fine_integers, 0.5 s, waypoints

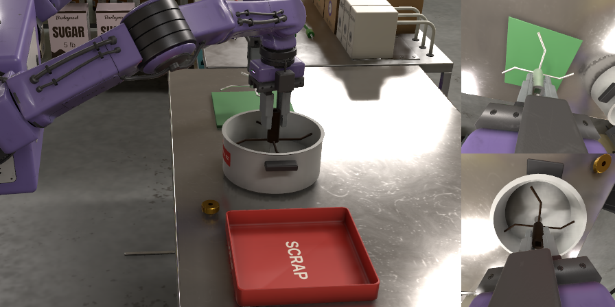R 572 2 1008, 0 0 -100, -98 -20 0, 22. L 597 300 995, 0 0 -100, 0 -100 0, 23. Base. Camera 258 -1228 1616, 16 86 -48, 98 -17 2
57234,177,100802,24327,-19854,-43,2210,59669,30042,99545,31404,5,26,2298,0,0,0

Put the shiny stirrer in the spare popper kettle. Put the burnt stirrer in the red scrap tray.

56850,-4314,108757,24339,-19872,14,22,59117,22869,108637,31413,1,-4,24,-21,1,2
